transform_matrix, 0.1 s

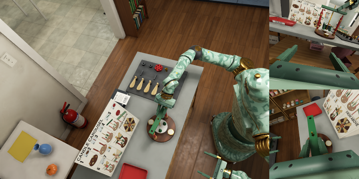R 655 29 206, 37 63 -68, 86 -51 0, 27. L 432 289 17, 87 -47 -17, -47 -88 4, 110. Base. Camera 598 398 1263, 18 -46 -87, -98 1 -20
right matrix: 0.353 0.858 0.375 0.655 0.584 -0.514 0.628 0.029 0.731 -0.003 -0.682 0.206; gripper: 0.027
left matrix: 0.163 -0.474 0.865 0.432 -0.049 -0.880 -0.473 0.289 0.985 0.035 -0.167 0.017; gripper: 0.110
base: 0.000 0.000 0.000

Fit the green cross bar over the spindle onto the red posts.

right matrix: 0.353 0.857 0.375 0.655 0.584 -0.515 0.628 0.029 0.731 -0.003 -0.682 0.193; gripper: 0.000
